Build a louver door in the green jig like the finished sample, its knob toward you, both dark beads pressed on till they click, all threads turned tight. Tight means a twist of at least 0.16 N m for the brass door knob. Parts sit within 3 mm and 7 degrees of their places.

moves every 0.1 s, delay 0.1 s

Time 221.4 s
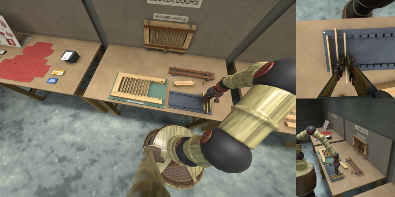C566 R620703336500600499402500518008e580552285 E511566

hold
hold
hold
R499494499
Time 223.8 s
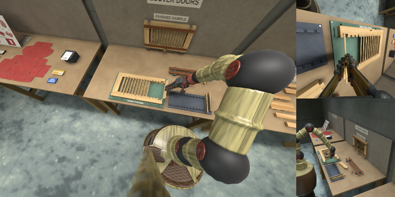C566 R535689358441580514422440515005e560549288 E511566

R458507509502501509500
R468511506502500506500
R479512503
R489509501
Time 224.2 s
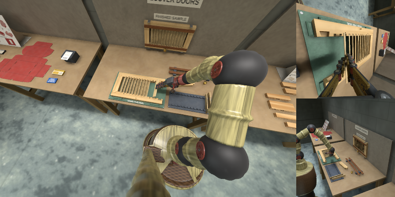C566 R517692362432572516430430514005e555555294 E511566

R495505500
hold
R500499498
hold
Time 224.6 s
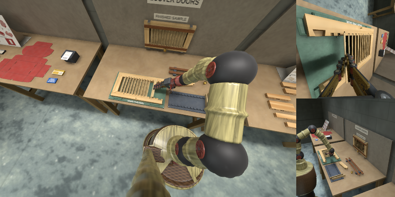C566 R514695363432571517430430513005e554557296 E511566

hold
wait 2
R502499499
hold
hold
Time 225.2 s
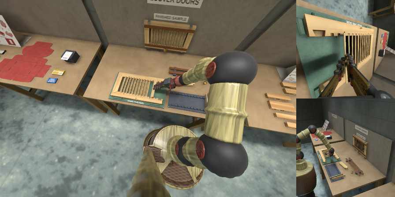C566 R514695363432571517430430513005e554557296 E511566

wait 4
R499500499500500501500
R497502499
R495503499
R495503498
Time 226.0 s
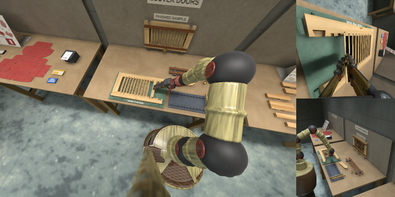C566 R513696363431571517431429514005e554558297 E511566

R495504498
R495504499
R493506501499499500500
R490510502498499501500
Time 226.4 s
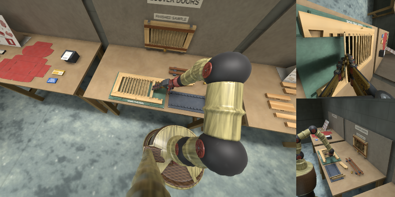C566 R511698363431571517431429513005e553559298 E511566

R490510502498498501500
R492508502498498501500
R495504501
R498501499
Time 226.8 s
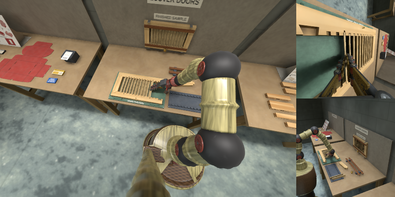C566 R506703364430571512431429514005e551563303 E511566

R499499498
hold
hold
hold
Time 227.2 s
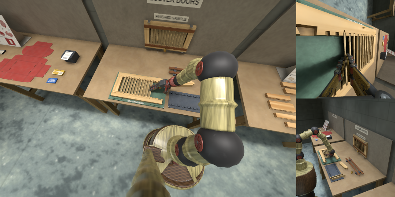C566 R505704364430570512431429513005e551564303 E511566

R501498500500500500510
R501498499500500500507
hold
hold
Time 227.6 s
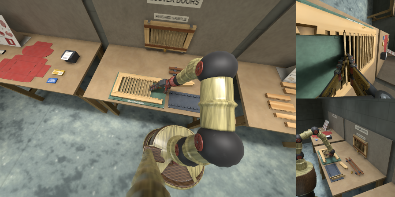C566 R506704364430571512431429513005e551564303 E511566

hold
hold
hold
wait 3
R503496499
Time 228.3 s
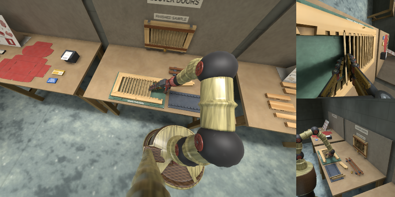C566 R506703364430571512431429514013e551564303 E511566

R507492498
R516485496
R525479493500500499500
R537479490499500496500
